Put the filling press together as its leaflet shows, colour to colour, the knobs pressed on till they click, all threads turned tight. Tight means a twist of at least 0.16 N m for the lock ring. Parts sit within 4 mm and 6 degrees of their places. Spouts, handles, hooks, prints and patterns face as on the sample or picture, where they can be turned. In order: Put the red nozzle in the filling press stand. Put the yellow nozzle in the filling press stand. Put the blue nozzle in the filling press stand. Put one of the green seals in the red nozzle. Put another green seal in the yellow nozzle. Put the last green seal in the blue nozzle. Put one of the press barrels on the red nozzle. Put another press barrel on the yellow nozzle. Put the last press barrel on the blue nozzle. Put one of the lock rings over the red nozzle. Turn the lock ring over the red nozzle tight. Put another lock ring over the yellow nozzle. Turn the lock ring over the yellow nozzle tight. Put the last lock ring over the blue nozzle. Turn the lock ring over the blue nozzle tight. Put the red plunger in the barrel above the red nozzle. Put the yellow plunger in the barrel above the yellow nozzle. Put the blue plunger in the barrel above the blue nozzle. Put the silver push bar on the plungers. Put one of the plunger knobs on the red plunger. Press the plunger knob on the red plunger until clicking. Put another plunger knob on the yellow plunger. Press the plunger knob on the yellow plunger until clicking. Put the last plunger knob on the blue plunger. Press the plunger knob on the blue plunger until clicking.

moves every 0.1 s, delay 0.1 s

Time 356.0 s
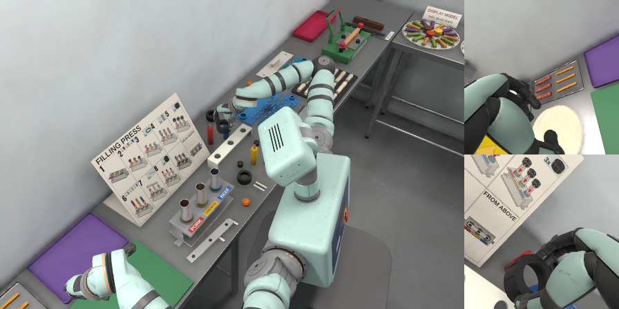C549 R493757514500600500424500565049t513508605i520570605m505570605e581702527 L424717332500600500599500489021t514484590i514438592m505463563e504690285

R472491459500492501500
R471491456500491501500
R472490454500490501500e452493494
R474490452500491501500e451491489
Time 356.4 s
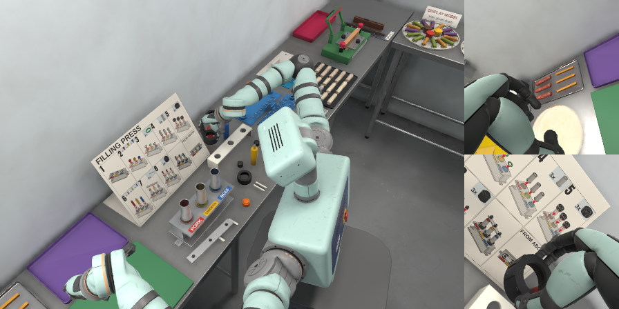C549 R480754496500600501416499554049t513508605i520570605m505570605e563700528 L423717332500600500599500489021t514484590i514438592m505463563e504690285

R476490451500491501500
R479490450499490501500
R484490449499491500500
R487490448500491500500
